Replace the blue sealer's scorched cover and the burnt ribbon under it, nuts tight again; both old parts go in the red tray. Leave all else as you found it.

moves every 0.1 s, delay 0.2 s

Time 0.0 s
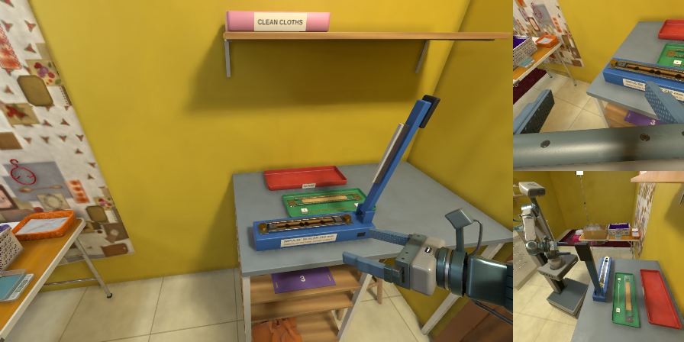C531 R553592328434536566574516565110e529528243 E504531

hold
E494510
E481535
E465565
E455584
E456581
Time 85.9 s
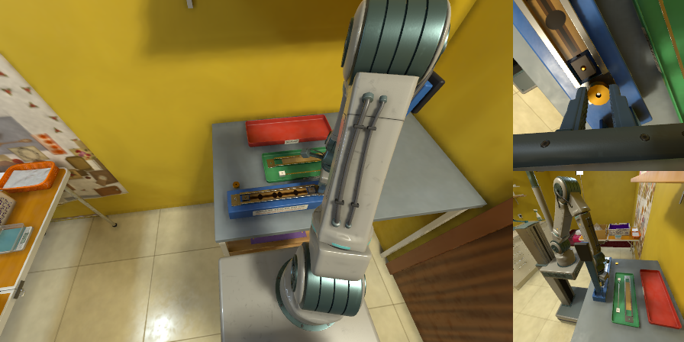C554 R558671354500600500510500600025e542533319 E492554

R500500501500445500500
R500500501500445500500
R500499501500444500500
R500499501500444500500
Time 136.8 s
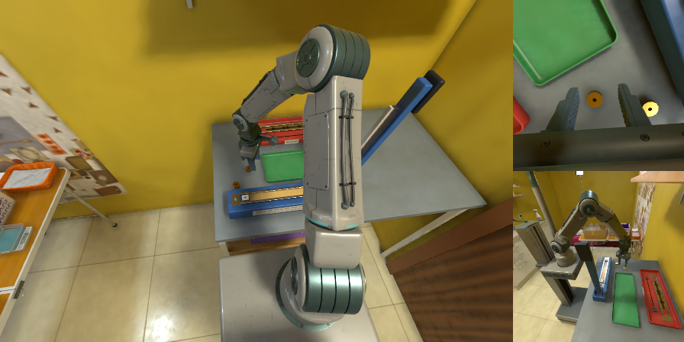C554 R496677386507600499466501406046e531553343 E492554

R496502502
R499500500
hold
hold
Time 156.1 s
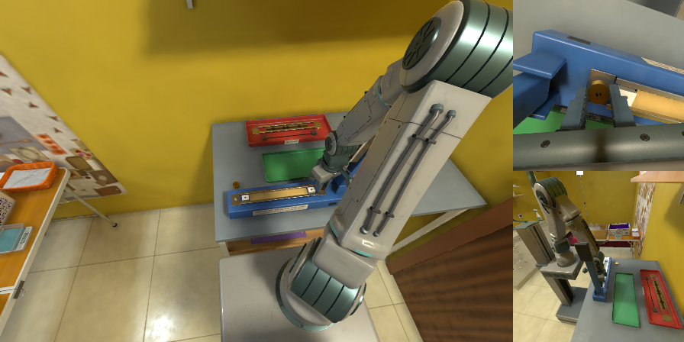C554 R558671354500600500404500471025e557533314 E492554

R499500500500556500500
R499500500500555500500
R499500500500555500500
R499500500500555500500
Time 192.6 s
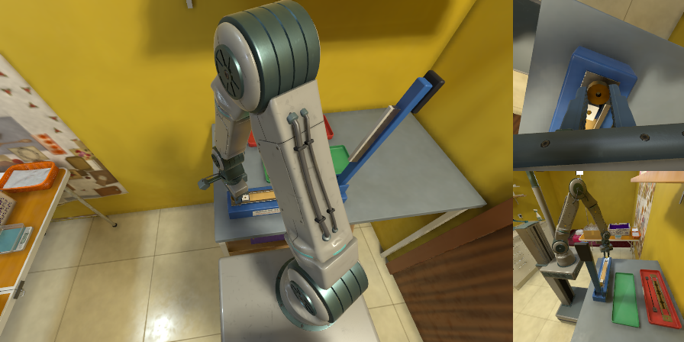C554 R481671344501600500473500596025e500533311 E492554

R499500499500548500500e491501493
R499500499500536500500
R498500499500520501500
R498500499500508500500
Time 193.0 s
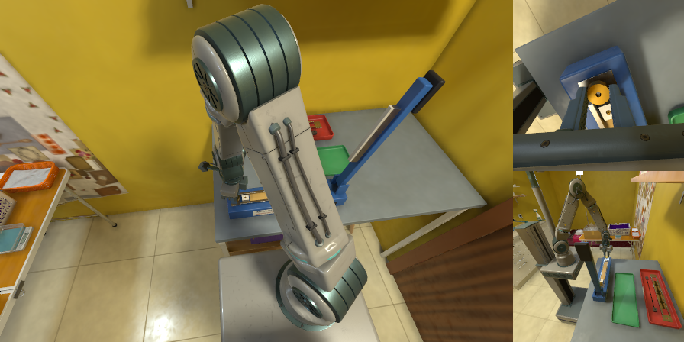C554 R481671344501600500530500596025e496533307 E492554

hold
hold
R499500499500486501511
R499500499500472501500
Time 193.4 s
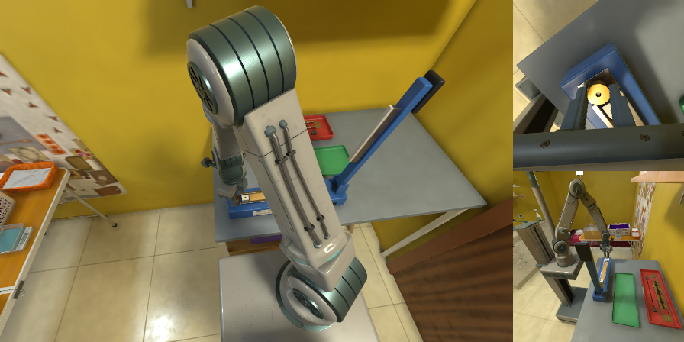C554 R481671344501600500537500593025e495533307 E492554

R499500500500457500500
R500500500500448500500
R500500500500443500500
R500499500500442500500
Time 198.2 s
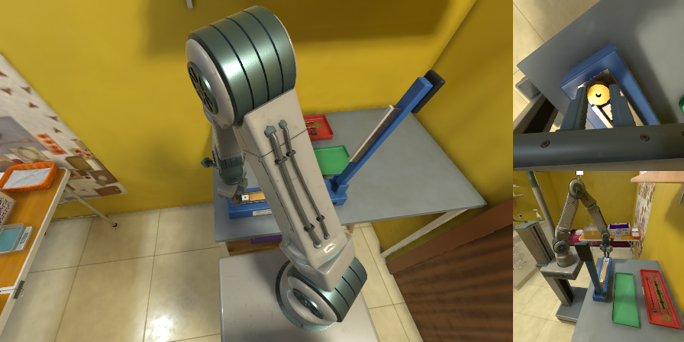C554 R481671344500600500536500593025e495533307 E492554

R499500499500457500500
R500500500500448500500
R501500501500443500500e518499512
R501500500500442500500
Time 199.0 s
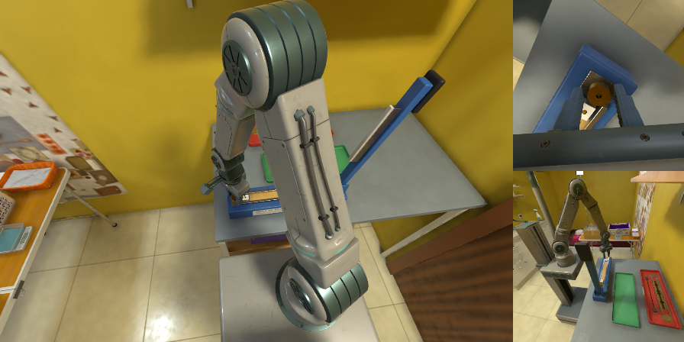C554 R481671344500600501417500556036e505533313 E492554

R500500500499442500500
R500500501500443500500
R500500500500443500500
R500500499500442500500
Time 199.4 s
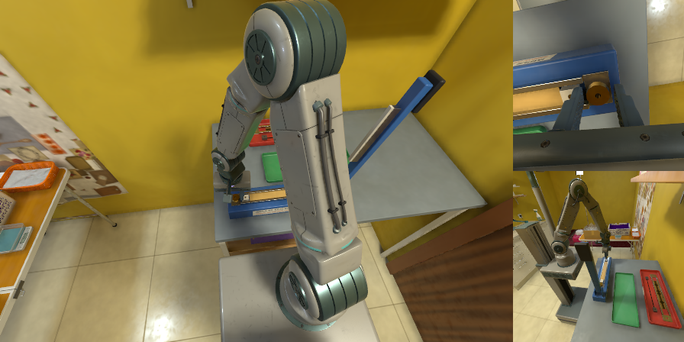C554 R481671344500600500403500477036e512533318 E492554

R500500500500442500500e518504514
R500500500500443500500
R500500500500443500500
R500501500500442499500
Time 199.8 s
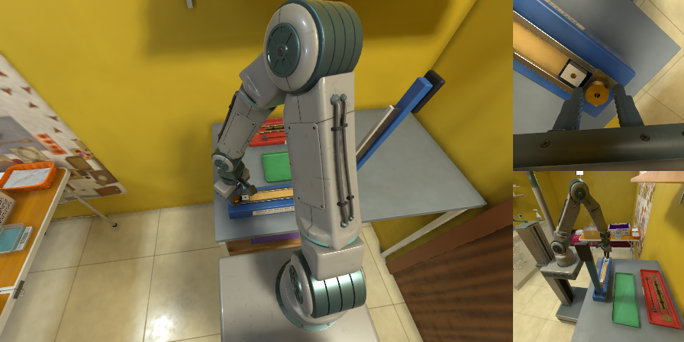C554 R480671344500600500450500413036e519535323 E492554

R500500500500442500500
R500500500500444500500
R501500500500453500500
R500500500500466500475e513507510
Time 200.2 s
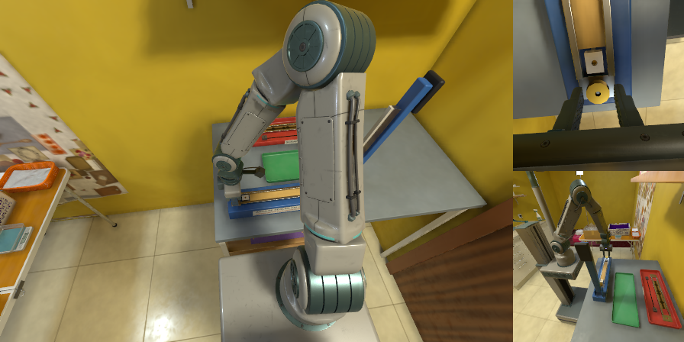C554 R480671344500600500528500404036e525538328 E492554

R500500500500492500500
R500500500500518500500
R500500500500540500500
R500500500500553500500
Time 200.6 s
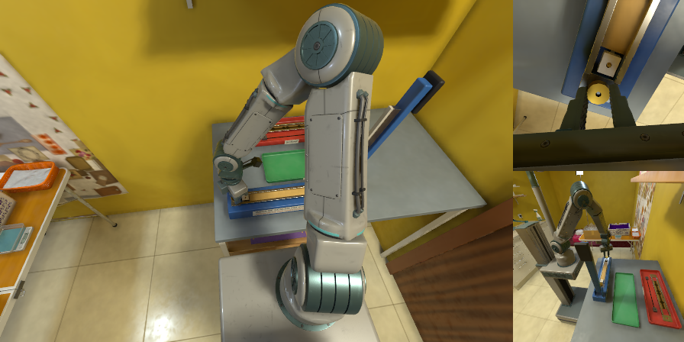C554 R480672344500600500545500411025e527539330 E492554

R500500500500558500500
R500500499500558500500
R500500499500558500500
R500500499500558500500
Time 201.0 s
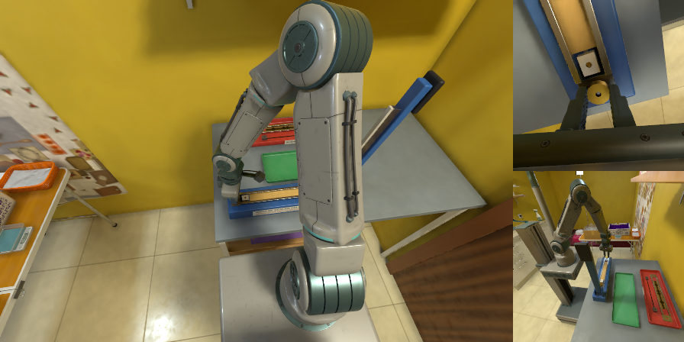C554 R480672344500600500470500405025e520536324 E492554

R500500499500558500500
R500500499500558500500
R500500499500558500500
R500500498500558500500e487498489
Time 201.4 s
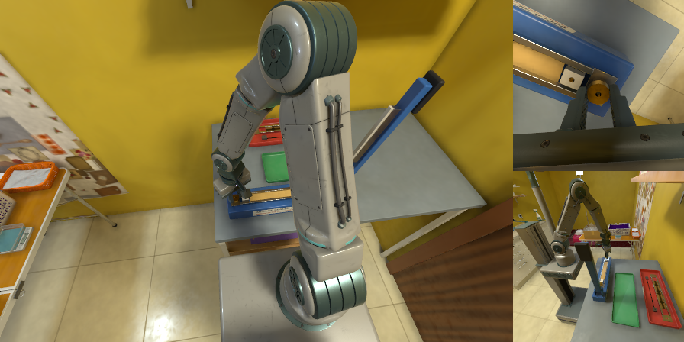C554 R481672344500600500410500457025e513534319 E492554

R500500498500557500500
R499500498500557500500
R499500498500558500500
R499500498500558500500
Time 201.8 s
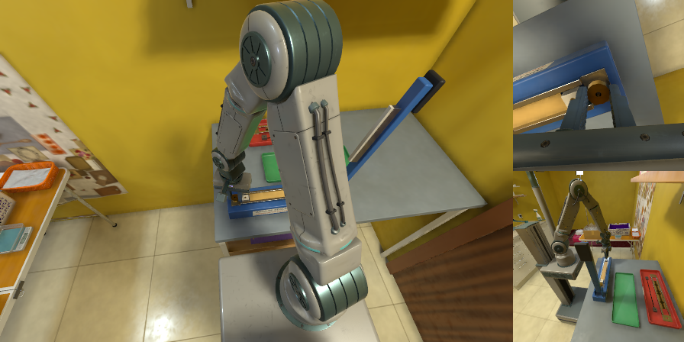C554 R481671344500600500407500537025e507533315 E492554

R499500498500558500500
R499500498500558500500
R498500499500558500500
R498500499500556500500
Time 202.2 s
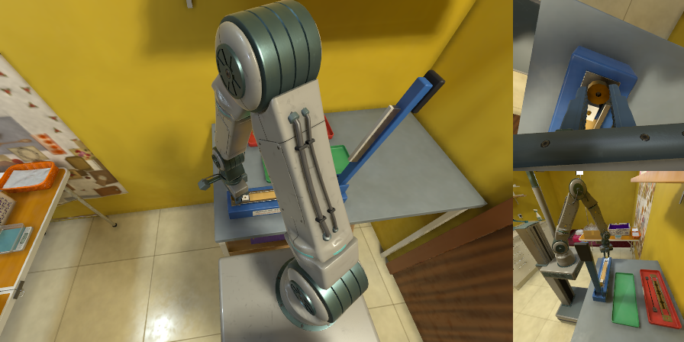C554 R481671344500600500464500593025e501533311 E492554

R498500499500547501500
R498500499500536501500e494500496
R498500499500520500500
hold
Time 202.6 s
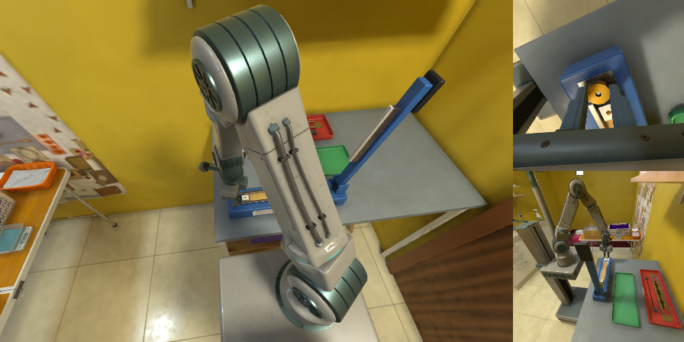C554 R481672344500600500530500595025e496533308 E492554

hold
hold
R498500499500487501511
R498500499500473501500
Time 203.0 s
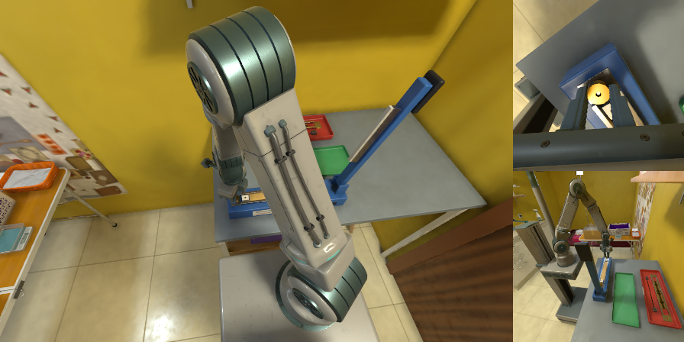C554 R481672344501600500535499594027e495534307 E492554

R500500500500458500500
R501500501500448500500
R500499501500443500500
R500499500500442500500
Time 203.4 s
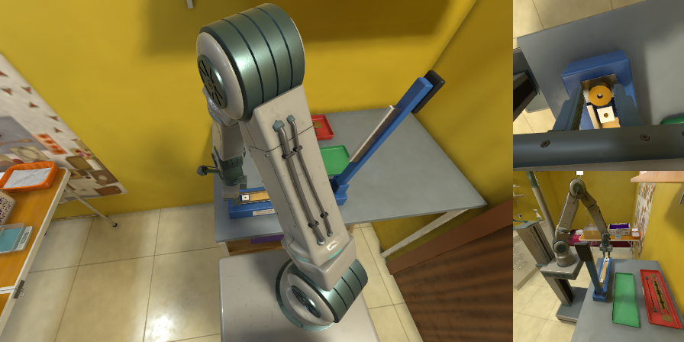C554 R481672344500600500484500599036e499533310 E492554

R500500500500442500500
R500500500500442500500
R500500500500442500500e517501513
R500500500500442500500
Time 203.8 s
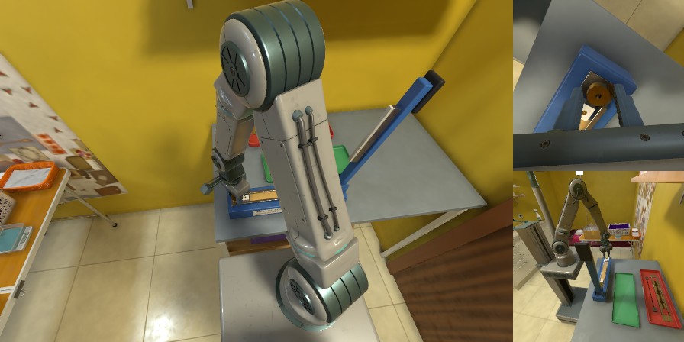C554 R481672344500600501417500556036e505533314 E492554

R501500500500443499500
R500500500500443499500
R500500499500443500500
R500500500499442500500
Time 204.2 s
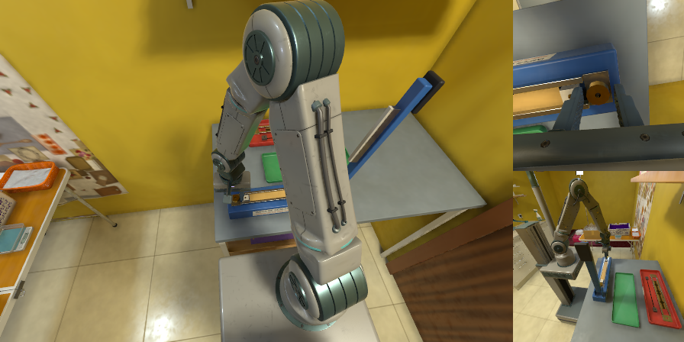C554 R481672344500600501403500477036e511534318 E492554

R501500500499442500500
R500500501500443500500
R500501500500443500500e519507513
R500501499500442499500
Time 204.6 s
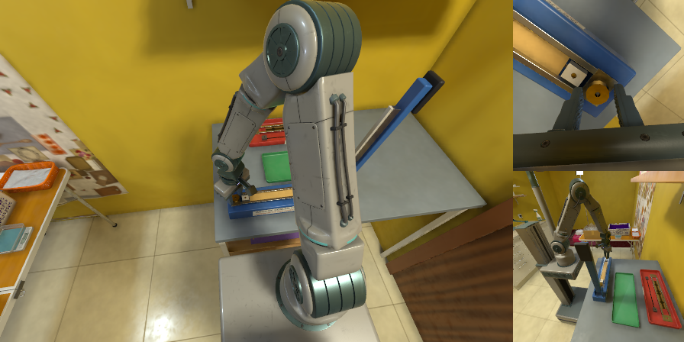C554 R481672344500600500450500413036e518535323 E492554

R500500500500442500500
R500500500500444500500
R501500500500453500500
R500500500500466500475
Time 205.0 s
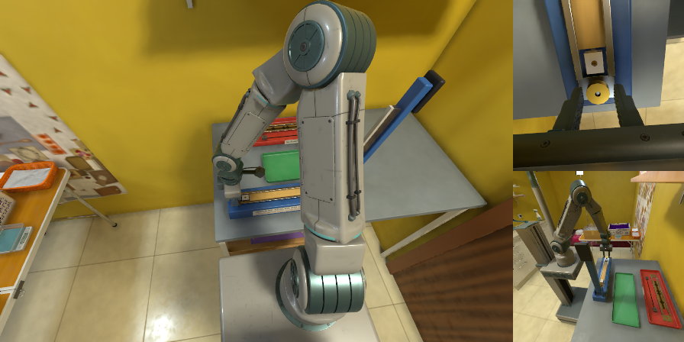C554 R480672344500600500537500407036e526538328 E492554

R500500500500492500500
R500500500500518500500
R500500500500540500500e489494493
R500500500500552500500
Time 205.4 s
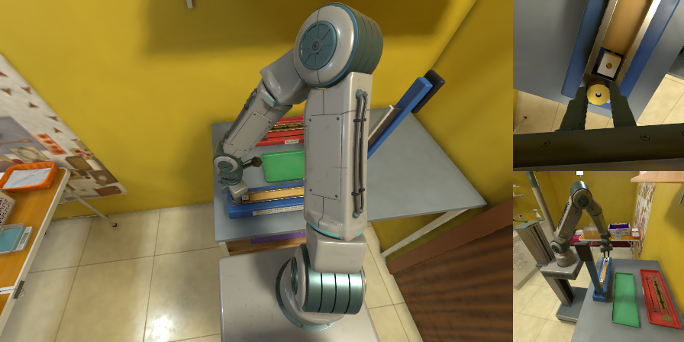C554 R481672344500600500544500410025e527539329 E492554

R500500499500558500500
R500500499500558500500
R500500499500558500500
R500500499500558500500
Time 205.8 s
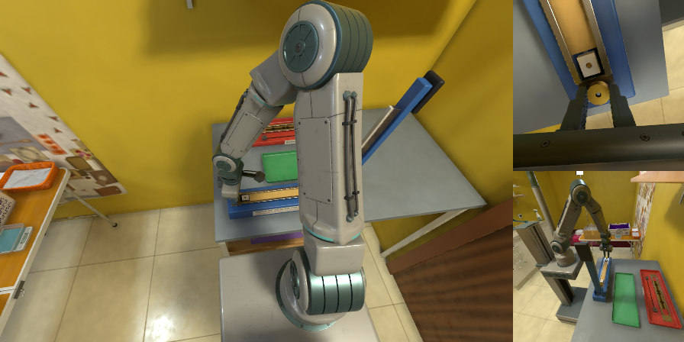C554 R481672344500600500469500405025e520536325 E492554

R500500499500558500500
R500500499500558500500
R500500499500558500500
R499500499500558500500
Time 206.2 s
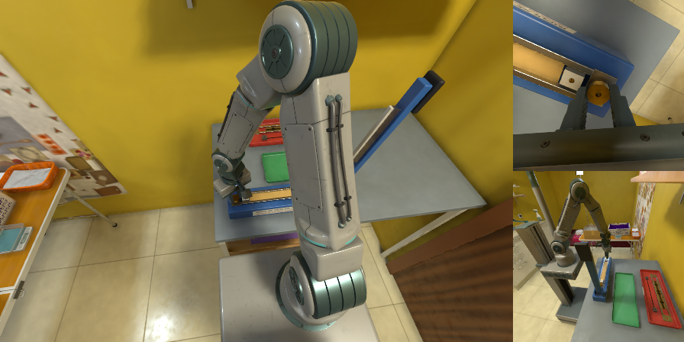C554 R481672344500600500406500467025e513534320 E492554

R499500499500558500500
R499500499500557500500e487498490
R499500499500557500500
R499500499500558500500
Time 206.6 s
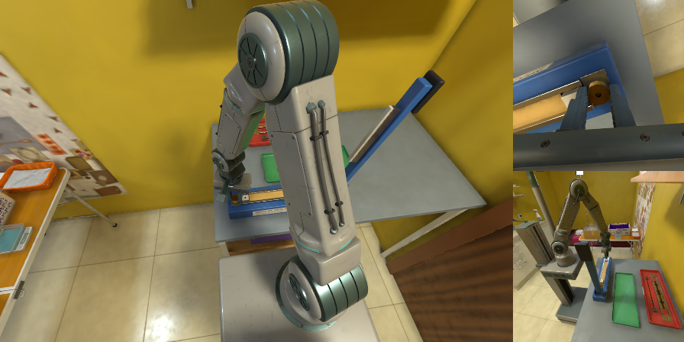C554 R481672344500600500407500537025e507533315 E492554

R499500499500558500500
R499500499500558500500
R499500499500558500500
R499500499500556500500
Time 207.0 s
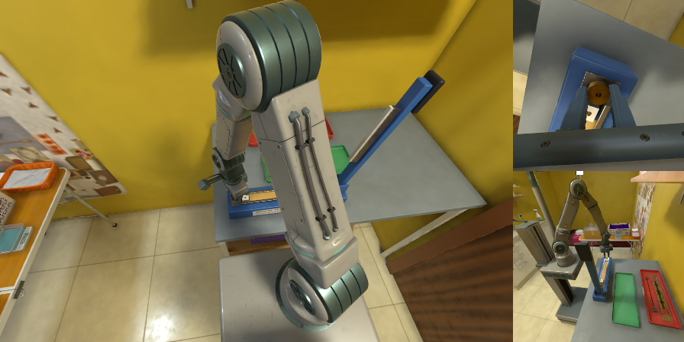C554 R481672344500600500464500593025e501533311 E492554

R499500499500547500500
R499500499500536500500
R499499499500520500500
hold
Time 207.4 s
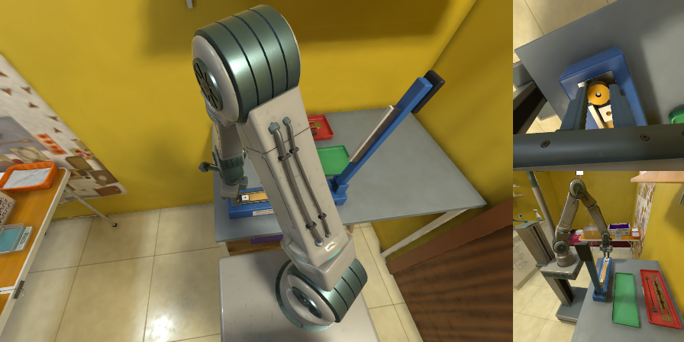C554 R481672344500600500530500595025e495534308 E492554

R499499499500501500500
Re503499502
hold
hold
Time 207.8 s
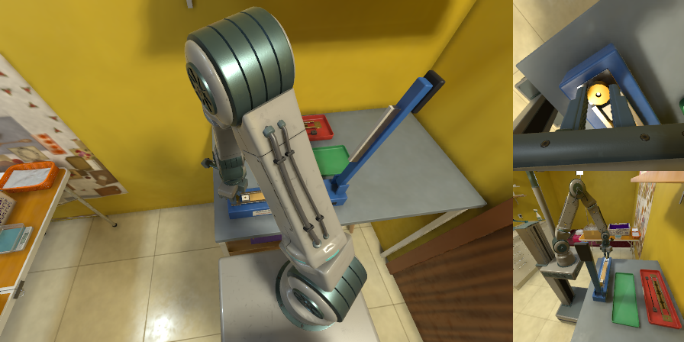C554 R481672344500600500537500593025e495534307 E492554

R499499499500486500511
R499499499500472500500
R499500500500457500500
R500500500500448500500
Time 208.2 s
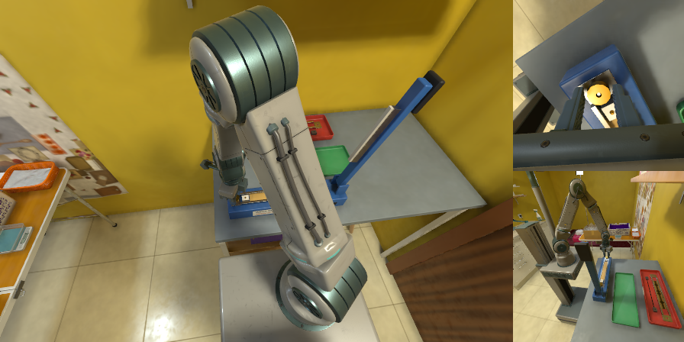C554 R481672344500600500513499599036e497533308 E492554

R500500500500443500500
R500500500500442500500
R500500501499442500500
R500500501499443500500
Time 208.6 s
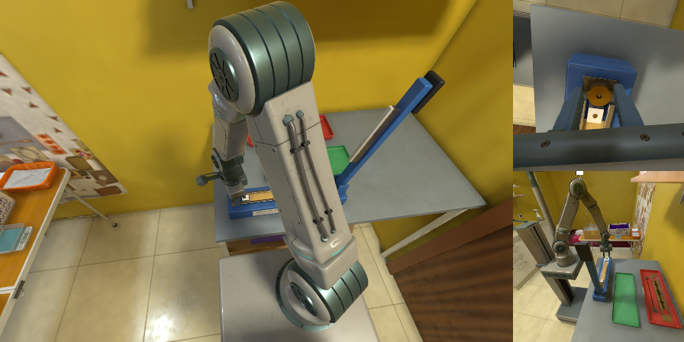C554 R481672344500600501446500584036e502533312 E492554

R501500500500443500500
R501500499500442500500
R500500499500442500500e518502512
R500500500500443500500
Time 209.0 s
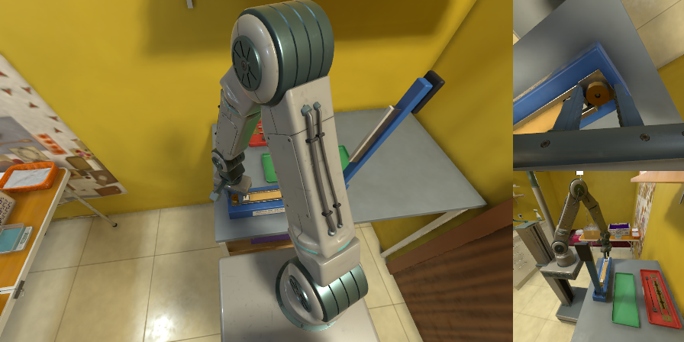C554 R481672344500600500402500518036e508533316 E492554

R500500500500443500500
R500500500500442500500
R500500500500442500500
R501500500500443499500
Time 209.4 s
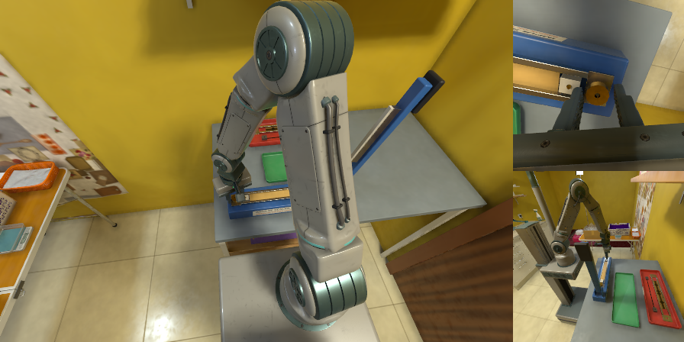C554 R480672344500600500420500440036e515535321 E492554

R500500500500443499500
R500500500500442500500
R500500501499442500500e522509515
R501500500499444500500
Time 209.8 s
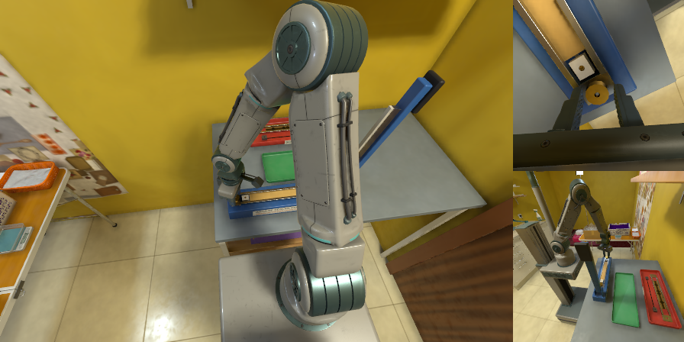C554 R481672344500600500499500400036e522537325 E492554

R500500500500453500500
R500500499500466500475
R500500500500492500500
R500500500500518500500
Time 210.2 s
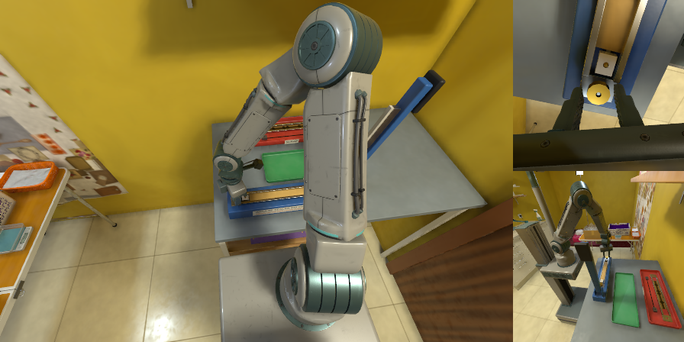C554 R481671344500600500553500415028e528540330 E492554

R500500500500540500500
R500500500500552500500
R500500500500557500500e483493488
R500500500500558500500
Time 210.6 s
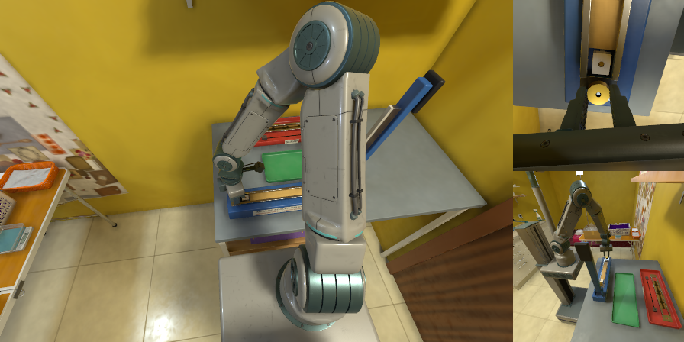C554 R481672344500600500510500401025e524538327 E492554

R500500499500558500500
R500500499500558500500
R500500499500558500500
R500500499500558500500
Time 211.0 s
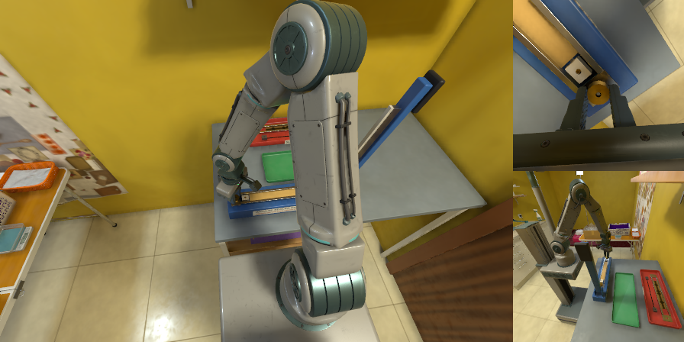C554 R481672344500600500434499425025e517535322 E492554

R499500499500558500500
R499500499500558500500e485498491
R499500499500558500500
R499500499500558500500
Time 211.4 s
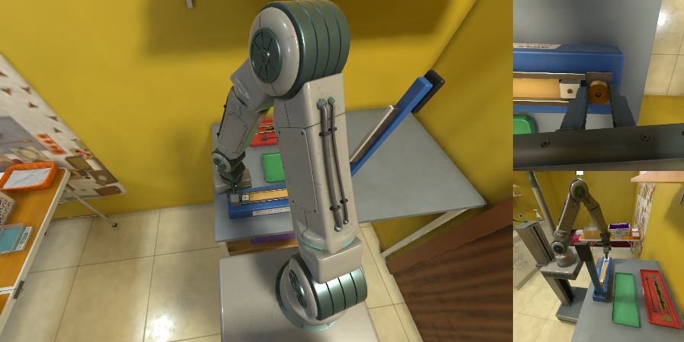C554 R481672344500600500400500507025e510534318 E492554

R499500499500557500500
R499500499500557500500
R499500499500558500500
R499500499500558500500
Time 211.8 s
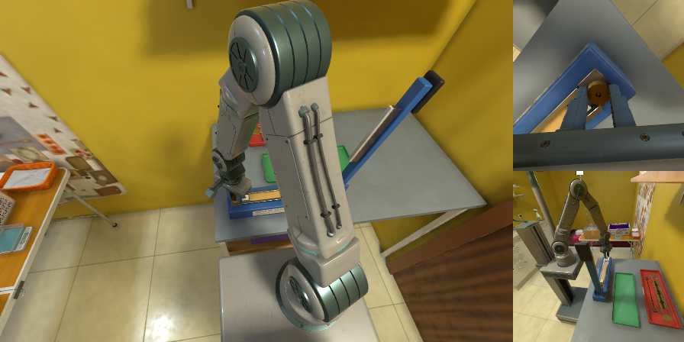C554 R481672344500600500429500571025e504533313 E492554

R499500499500558500500
R499500499500556500500
R499500499500547500500e490501494
R499500499500536500500
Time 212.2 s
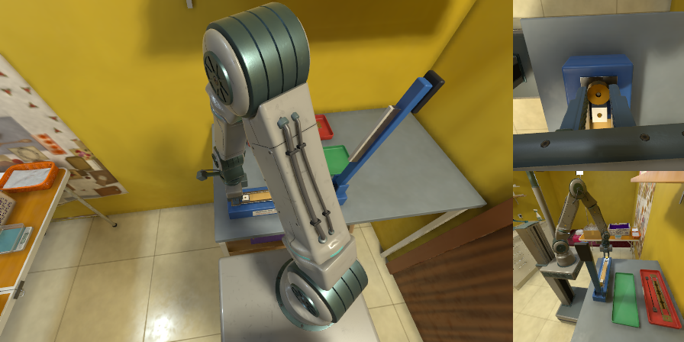C554 R481672344500600500503500600025e497533309 E492554

R499500499500520500500
hold
hold
R499500499500488500511
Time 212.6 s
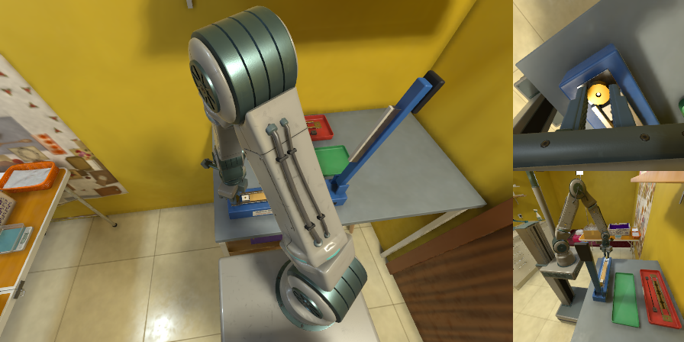C554 R481672344501600500536500593025e496534308 E492554

R499500499500476500500
R499500499500462500500
R500500500500454500500
R500500501499450500500
